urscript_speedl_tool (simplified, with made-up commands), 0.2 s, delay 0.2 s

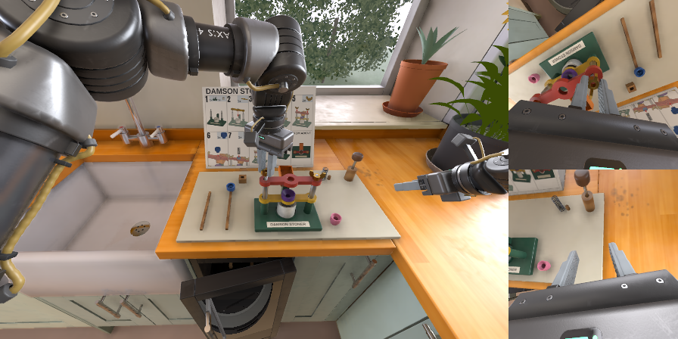R 429 350 377, -15 74 65, 97 -1 23, 52. L 32 305 389, 0 100 0, -77 0 64, 18. Base. Camera 509, 0 62 79, 100 0 0

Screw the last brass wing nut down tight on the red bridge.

right: speedl(in_tool([0.000, 0.000, 0.000, 0.00, 0.00, 0.00]), a=5)
right: rq_move(134)
left: speedl(in_tool([0.000, -0.002, 0.020, 0.00, 0.00, 0.00]), a=5)
left: rq_move(226)
set_base([0.000, 0.000, 0.00])
